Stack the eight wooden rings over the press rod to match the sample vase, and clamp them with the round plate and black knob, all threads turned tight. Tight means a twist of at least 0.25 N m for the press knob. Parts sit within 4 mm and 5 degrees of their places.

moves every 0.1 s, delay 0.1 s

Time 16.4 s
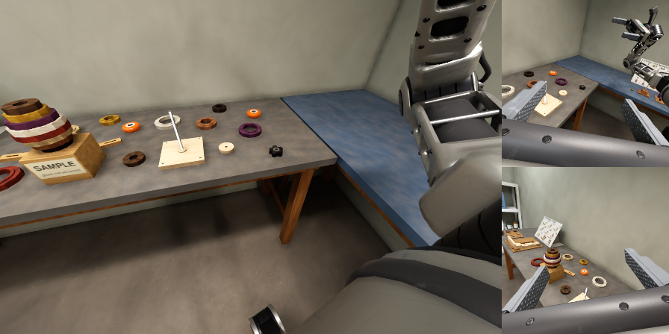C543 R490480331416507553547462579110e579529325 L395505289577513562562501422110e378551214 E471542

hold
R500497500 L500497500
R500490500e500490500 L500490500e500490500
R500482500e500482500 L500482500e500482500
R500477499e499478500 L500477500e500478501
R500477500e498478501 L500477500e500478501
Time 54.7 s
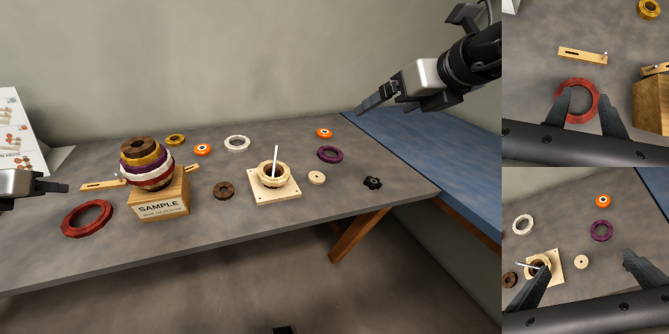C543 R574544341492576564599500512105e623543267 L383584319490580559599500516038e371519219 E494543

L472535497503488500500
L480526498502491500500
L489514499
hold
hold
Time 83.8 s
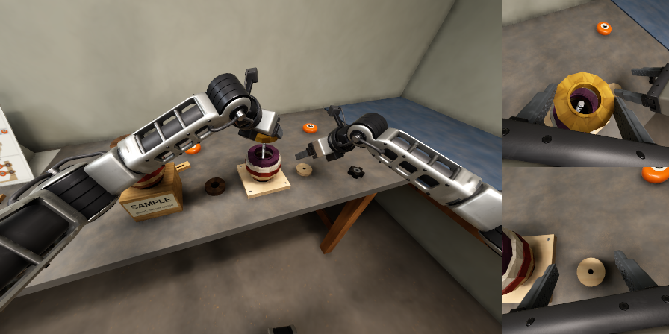C543 R551594367472576559590500543082e608566277 L513568360537568563586500449080e432558296 E494543

L499500500
hold
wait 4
L499514501
L499528501
L499532501
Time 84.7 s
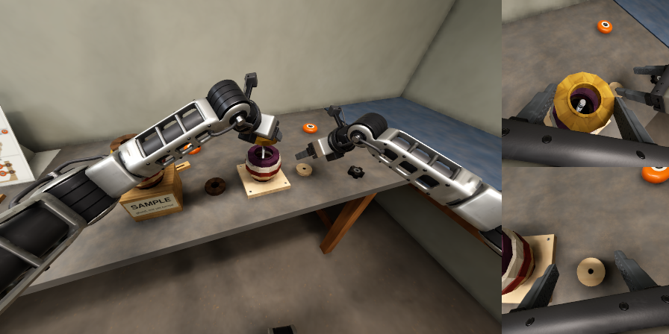C543 R551594367472576559590500543082e608566277 L513572360537568563586500449080e432559295 E494543

L500529500
L500521500
L500513500
L500507500
L500506499
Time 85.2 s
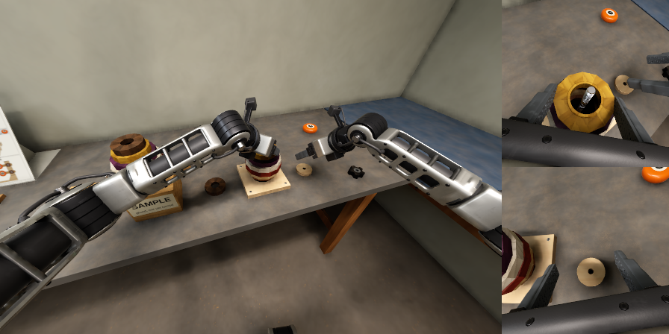C543 R551594367472576559590500543082e608566277 L513584360537568563586500449080e431565292 E494543

hold
L500501500
hold
hold
L500501500500500500515
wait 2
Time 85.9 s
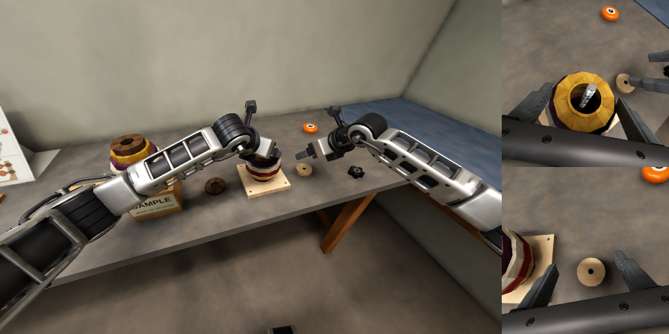C543 R551594367472576559590500543082e608566277 L513585360537568563586500449095e431566292 E494543

hold
L497492496
L493479488
L486474480500499500500
L480480476500496499500
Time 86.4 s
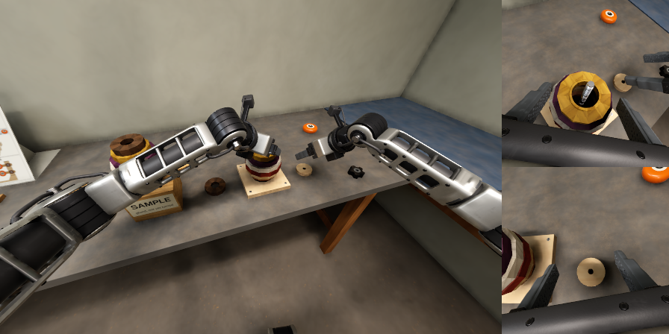C543 R551594367472576559590500543082e608566277 L510579356537567564586500449095e429565292 E494543

L478494477497493500500
L479511480491490503500
L479520483487489505500
L479520484486489505500
L474520489488488504497
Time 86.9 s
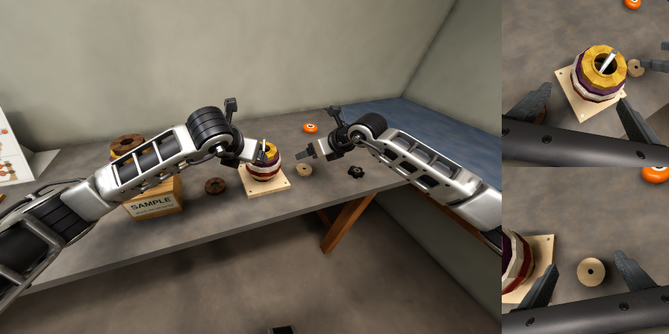C543 R551594367472576559590500543082e608566277 L498581345524577559593498464095e422566290 E494543

L466524498493485503500
L460528506497482502500
L458529510500482501500
L462526511502484501500
L470521510503487501500
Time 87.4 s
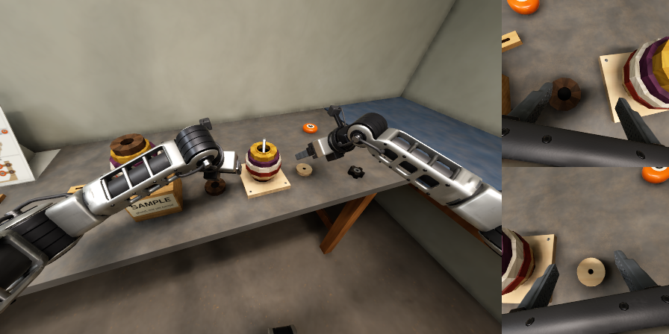C543 R551594367472576559590500543082e608566277 L478595347504582556600500493092e416570285 E494543

L481513508502492500500
L492505504501497500500
L498500501
L500500499
hold
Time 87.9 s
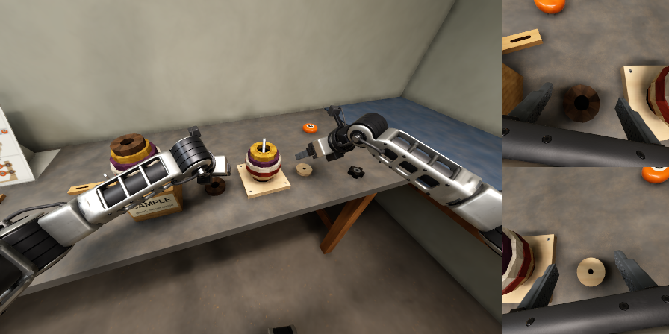C543 R551594367472576559590500543082e608566277 L472600350498581559600500503092e412572281 E494543

L500506500
L501515500
L501522500
L501523500
L500521500
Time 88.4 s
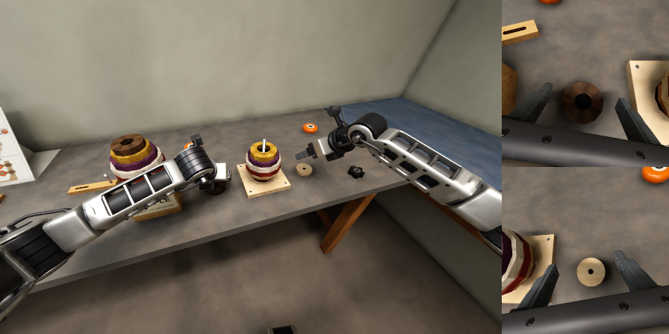C543 R551594367472576559590500543082e608566277 L472607350498581559600500503092e412574280 E494543

L500518500
L500512500
L500505500
hold
hold
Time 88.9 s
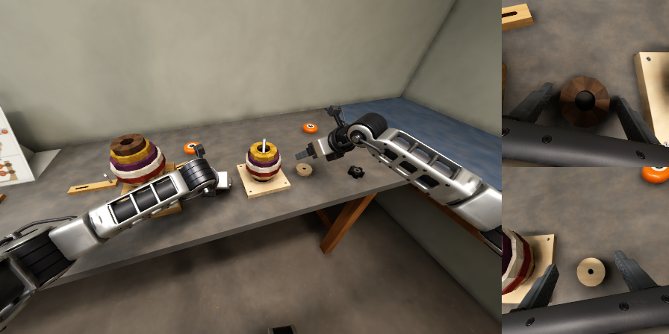C543 R551594367472576559590500543082e608566277 L472614350498581559600500503092e413577278 E494543

L500500500500500500462
hold
hold
hold
L500491500
L501475501
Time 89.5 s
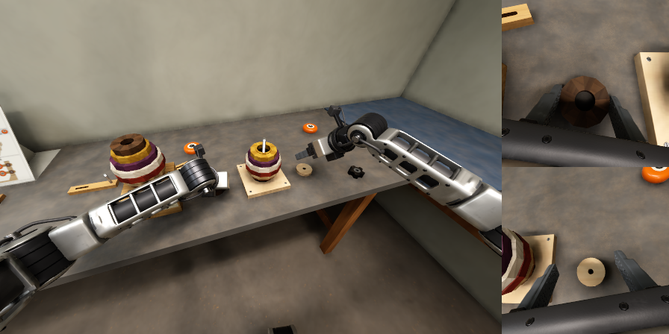C543 R551594367472576559590500543082e608566277 L472614350498581559600500503067e413577278 E494543

L505461506500501500500
L512454511500502500500
L516452515500503500500
L518451516500504500500
L520451515500505500500
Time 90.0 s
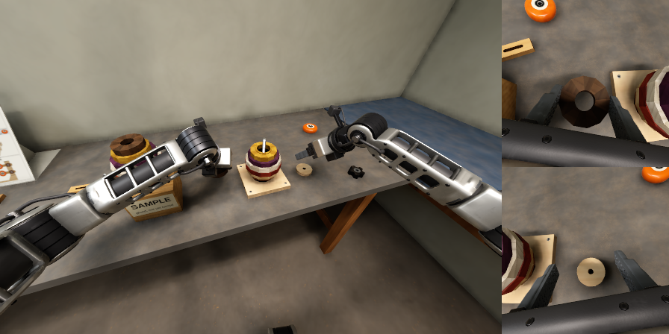C543 R551594367472576559590500543082e608566277 L476593354500581559600500501067e417569286 E494543

L522452514500507500500
L527457513500511500500
L534465512500515500500
L542477508501517499500
L548491503501518499500
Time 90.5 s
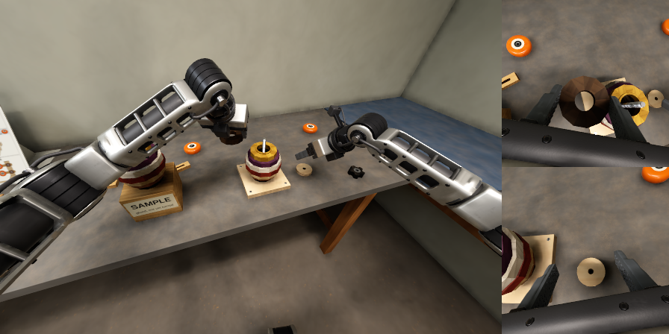C543 R551594367472576559590500543082e608566277 L491569361510581557598500483067e428554296 E494543

L547501498500517500500
L539504497500513500500
L525504497501508500500
L510502498
L502500499500501499500
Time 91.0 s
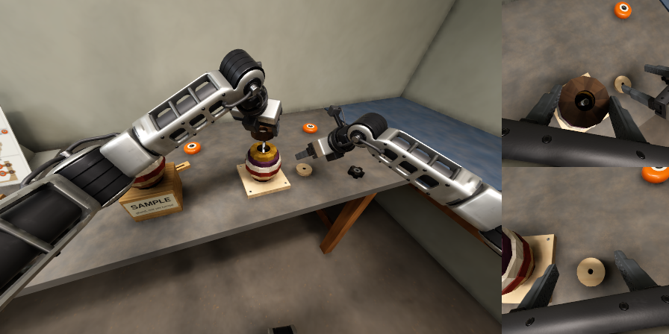C543 R551594367472576559590500543082e608566277 L512568361525581553590501457067e440551299 E494543

L500500500
hold
R500508500 L500507500
R500521501 L500518500
R499530501 L499524500
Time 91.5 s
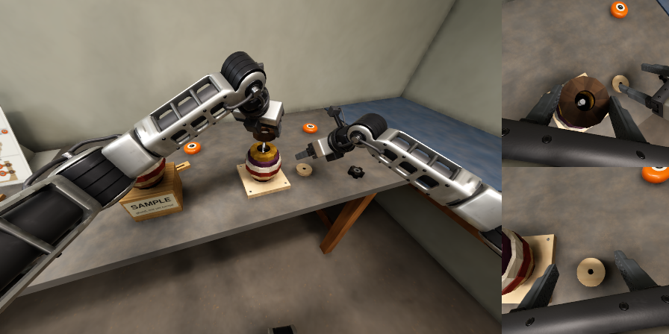C543 R551596367472576559590500543082e608567277 L513569360526581553590500456067e440552299 E494543

R499531501 L499523500
R500529500500501500500 L500517500
R500525500 L500511500
R500516500 L500507500
R500507500 L500505500
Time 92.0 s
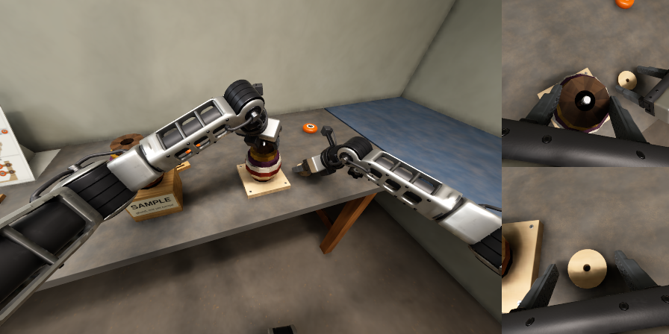C543 R551611368473576559590500543082e605572275 L513580360526581553590500456067e439557297 E494543

L500503500
R500500500 L500502500
hold
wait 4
R500500501
hold
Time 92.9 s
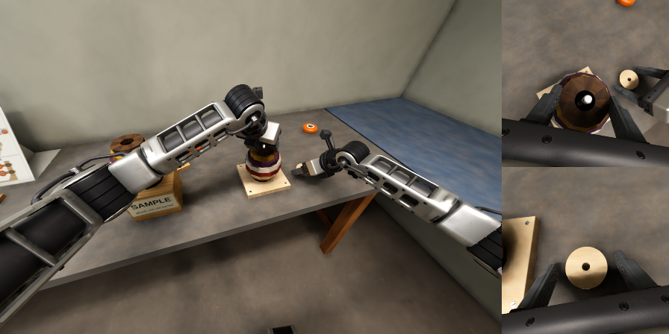C543 R551613368473576559590500543082e605573275 L513581360526581553590500456067e439558297 E494543

hold
hold
R500500500500500500463 L500500500500500500515
hold
hold
hold
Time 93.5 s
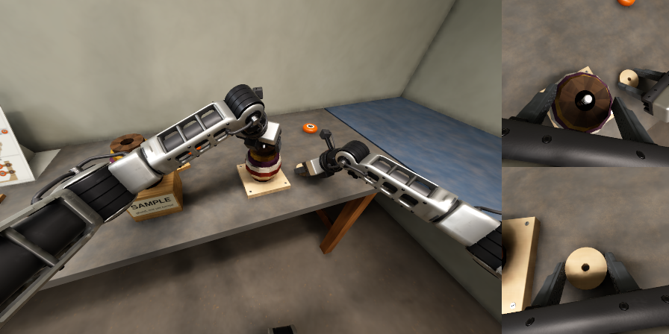C543 R551613368473576559590500543057e605573275 L513581360526581553590500456082e439558297 E494543

R500491500 L498493495
R499477500 L493479486e493498500
R494464499 L486468479
R487457497 L480463474500499500500
R482455496 L470466475500498500500
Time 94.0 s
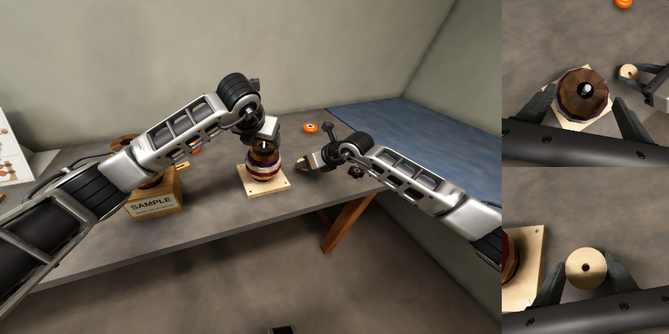C543 R550604368473576559591500543057e606570276 L510573355526581553590500456082e435557297 E494543

R478455495 L459475479501497500500
R476456495 L451481482501497500500
R475457495 L449483482501496500500
R471460494 L449483483501496500500
R467464493 L449483483501496500500
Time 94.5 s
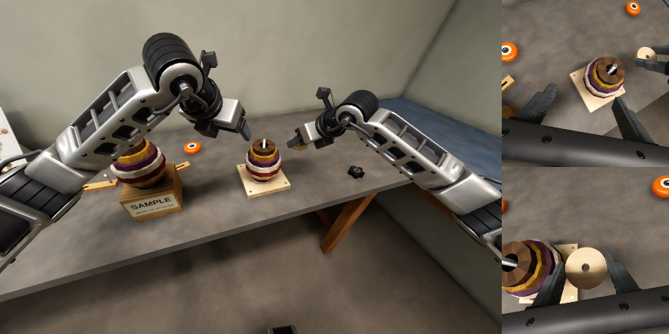C543 R538579365473576559590500543057e601564286 L487559344524579556592500461082e417555292 E494543

R462472493 L448483483501496500500
R458483492 L448483483501496500500e457487473
R461493492 L449483483500496500500
R467499493 L450483483501496499500
R479502495 L456486485501497499500
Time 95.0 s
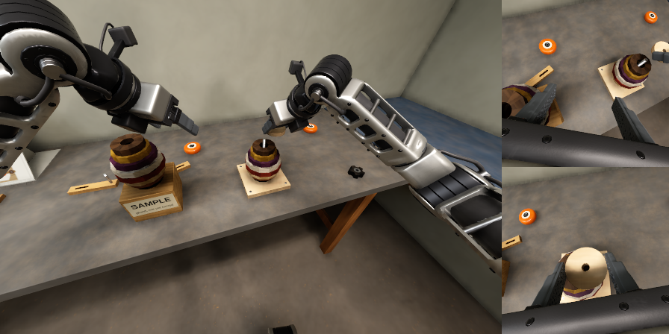C543 R517567361473576559591499543057e587561298 L459549335520578560595500468082e395550280 E494543

R491501498 L464488488500498500500
L477492492500498501500
L490497497
R500501500
hold
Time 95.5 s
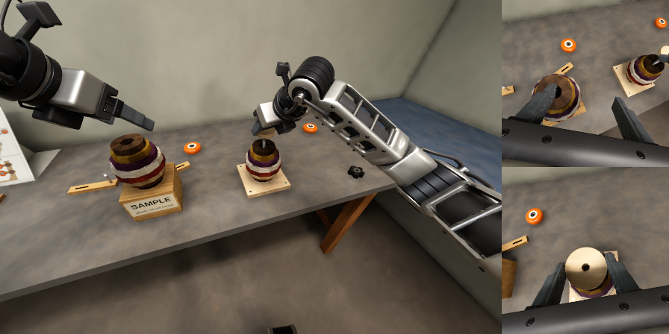C543 R512567360473576559590500543057e582561300 L443544329518577562596500472082e384547268 E494543

L500500500
R500502500
R500507501
R501510501
R501509501
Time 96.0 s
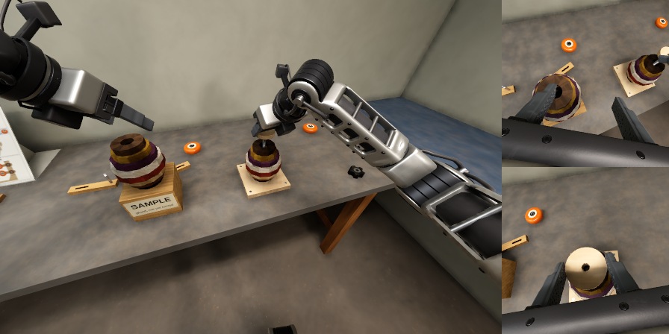C543 R511569360473576559590500543057e583562299 L443544329517577562596500472082e384547268 E494543

R500510500
R500513500
R500513500
R500510500
R500508500
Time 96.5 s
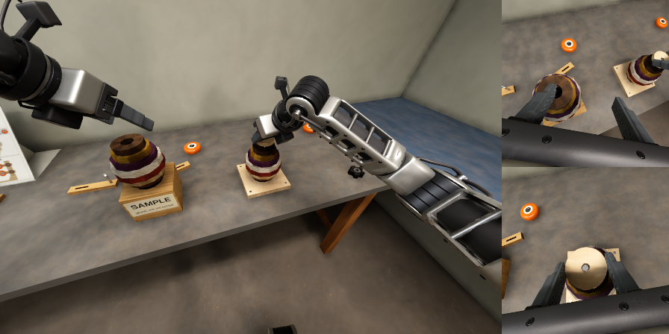C543 R512575361473576559590500543057e584565297 L443544329517577562596501472082e384547268 E494543

R500506500
R500504500
hold
hold
R500500500500500500516
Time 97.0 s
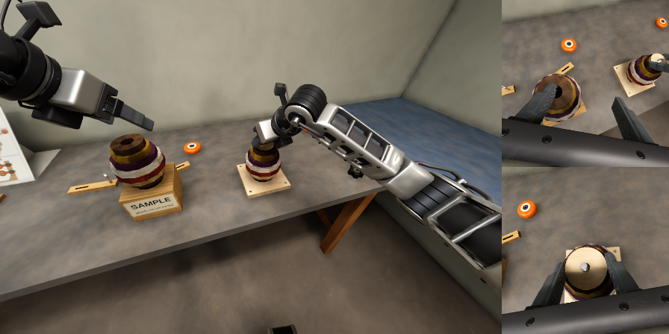C543 R512578361473576559590500543057e584566297 L443544329517577562596501472082e384547268 E494543

hold
hold
hold
R501499498
R506491489
R512482479
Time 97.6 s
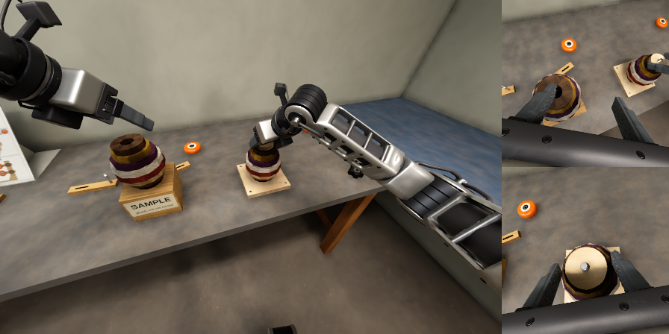C543 R512577360473576559590499543073e584566296 L443544329517577562596500472082e384547268 E494543

R519478473498501500500
R527481474496502500500
R537496487493505499500
R544512501489507498500
R547520509488508497500
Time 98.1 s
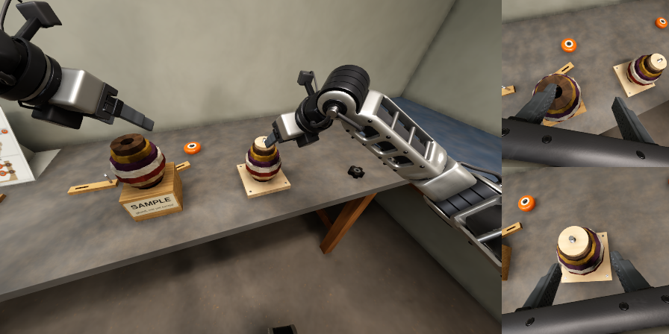C543 R524569349475579556592502539073e595563292 L443544329518577562596500472082e384547268 E494543

R548521510488509497500
R547521510488509498500
R547521510488509498503
R547520510488509497500
R547520510488509497500
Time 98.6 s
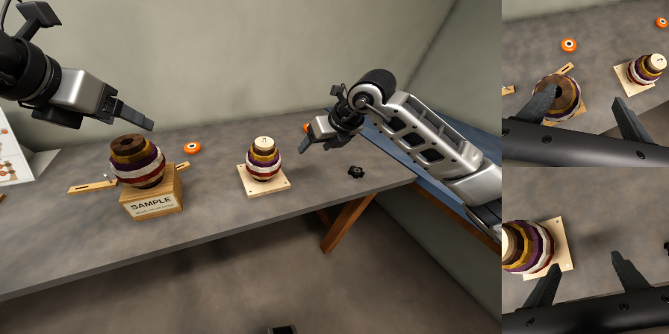C543 R550581354486591539597505523076e604561285 L443544329517577562596500472082e384547268 E494543

R546520510489509498500
R546520509489509498500
R546519509488509497500
R546519509488508497500
R545519509489508497500
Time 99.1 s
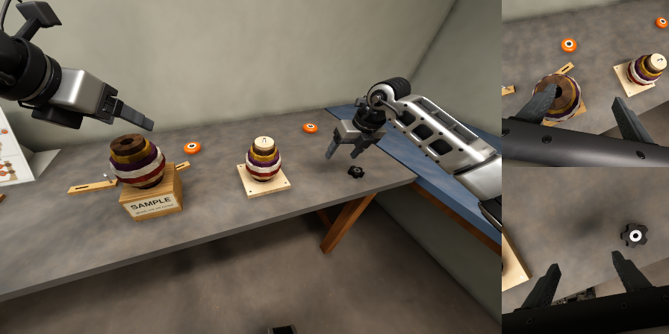C543 R576592359495598519600504504076e606558285 L443544329517577562596501472082e384547268 E494543

R543518509490508497500
R535515508491507498500
R526511506494505498500
R514506503497503498500
R504502501
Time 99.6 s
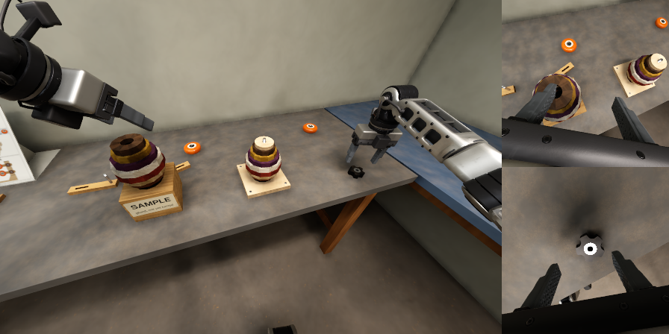C543 R597601362499600501600501491076e602555290 L443544329517577562596501472082e384547268 E494543

hold
hold
R500509501
R499519501
R499524501
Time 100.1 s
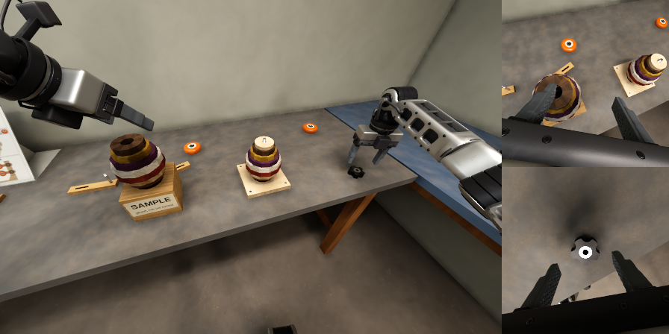C543 R598603363500600500599500490076e601555291 L443544329517577562596501472082e384547268 E494543

R499523500
R499519500
R500515500
R500509500
hold
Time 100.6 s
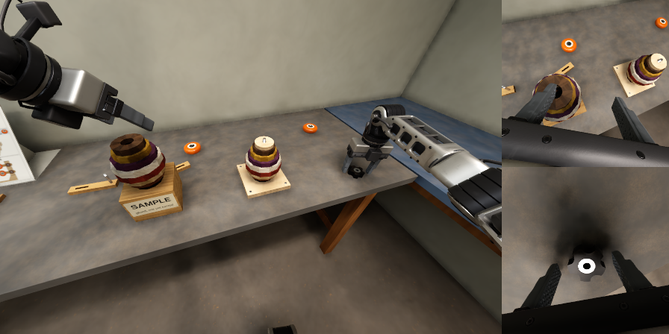C543 R598614363500600500599500490076e599559291 L443544329517577562596501472082e384547268 E494543

hold
R500499500500500500460
R500500500500500500460
R500500500500500500477
hold
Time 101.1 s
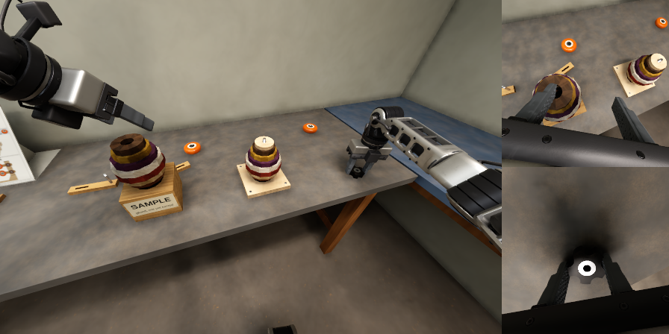C543 R598615363500600500599500490046e599559291 L443544329517577562596501472082e384547268 E494543

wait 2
R500498500500499500500
R498486500500496500500
R493474501500492500500
R483469502500487500500
R473470502500484500500
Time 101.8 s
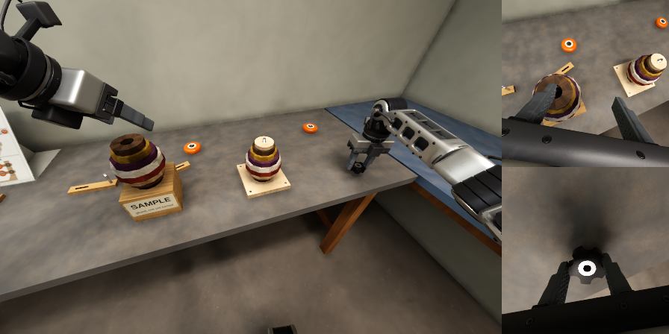C543 R596607363500600500600500499046e600557291 L443544329517577562596501472082e384547268 E494543

R466472503500482500500
R463475503499482500500
R461476503499482501500e484496512
R459476503500482501500
R458477503500482500500
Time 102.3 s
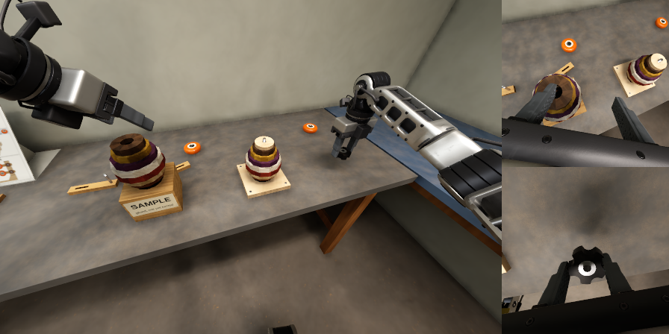C543 R576592365500600500595500533046e595553296 L443544329517577562596501472082e384547268 E494543

R458478503500482500500
R457478503500482500500e483479514
R457478503500482500500e482477513
R458478503500483501500e478478514
R457479503500482501500e476479512
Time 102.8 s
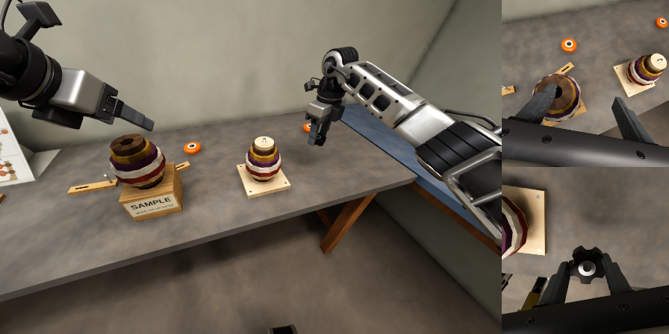C543 R552580367500600500578500563046e585545304 L443544329517577562596501472082e384547268 E494543

R457479502500482500500
R457481500500482500500e473482508
R458484497500482500500e475483506
R460486493500482500500e475487506
R461491487500483500500e483491503
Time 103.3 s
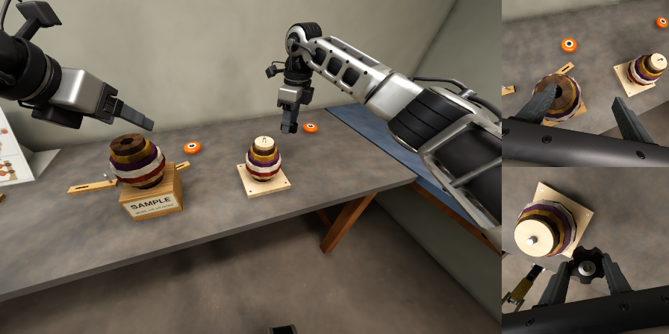C543 R529570367500600500552500586046e570534310 L443544329517577562596501472082e384547268 E494543

R463497483500484501500e488494503
R470501482500486501500e492498502
R478503484500489500500e496498500 Le500499500
R488502490500494500500e499498500
R496500497
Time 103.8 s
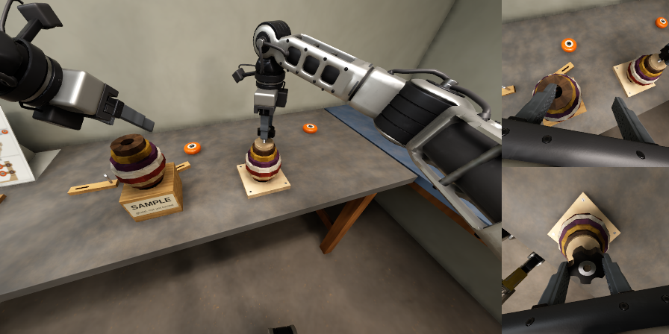C543 R512569359500600500527500596046e564532311 L443544329517577562596501472082e384547268 E494543

R500500500
hold
R500501500
R500504500
R500508500
R501508500
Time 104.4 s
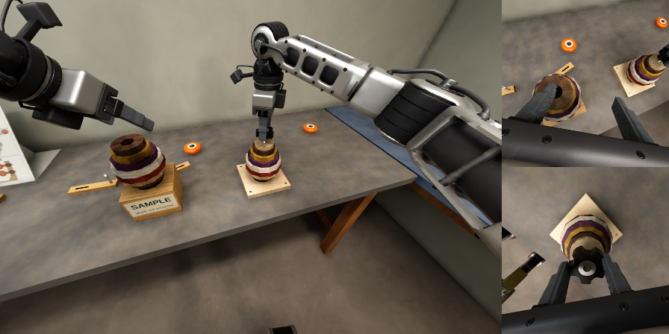C543 R512570358500600500527500596046e564532311 L443544329517577562596501472082e384547268 E494543

R500505500
R500504500
R500504500
R500504500
R500503500
